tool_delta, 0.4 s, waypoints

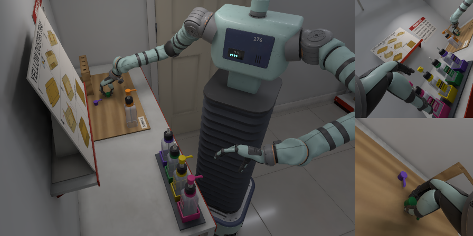R -376 846 1185, 0 100 0, -100 0 -4, 17, tips 13 24 104, 18 53 105, 3 52 105. L 177 654 542, -54 84 6, 82 54 -16, 81, tips 13 10 103, 18 -85 105, 4 -89 105. Base. Camera 879, 1 65 76, 100 -1 0

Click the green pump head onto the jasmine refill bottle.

R506489500500499534485t501512497i499492498m500496498 L500500500500500500500t500500500i500496499m500501500 B500500500
